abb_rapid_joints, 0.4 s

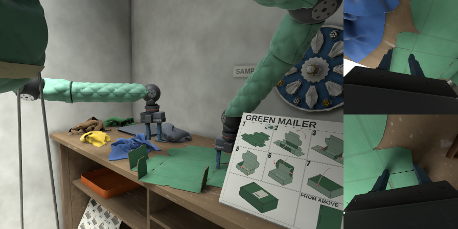R joints 74 62 -118 88 84 -45 41, 672 -532 14, 1 6 -100, -18 -98 -6, 66. L joints 53 6 -76 76 54 -85 54, 742 -193 102, -2 -8 -100, -19 -98 8, 44. Torso joints 936. Base. Camera -293 -523 379, 96 23 -15, 23 -97 1
T_ROB_R: MoveAbsJ [73.6,61.8,-118.4,88.3,84.2,-44.8,40.5], vmax, fine, tool0;
T_ROB_R: g_MoveTo 65.9;
T_ROB_L: MoveAbsJ [52.5,6.3,-75.6,76.0,54.4,-85.2,54.2], vmax, fine, tool0;
T_ROB_L: g_MoveTo 44.4;
Set_torso [936.1];
Set_base [0.0,0.0,0.0];

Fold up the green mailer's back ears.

T_ROB_R: MoveAbsJ [73.3,61.8,-118.2,88.2,84.7,-44.4,40.1], vmax, fine, tool0;
T_ROB_R: g_MoveTo 65.5;
T_ROB_L: MoveAbsJ [50.1,3.7,-77.7,66.9,52.2,-78.7,50.4], vmax, fine, tool0;
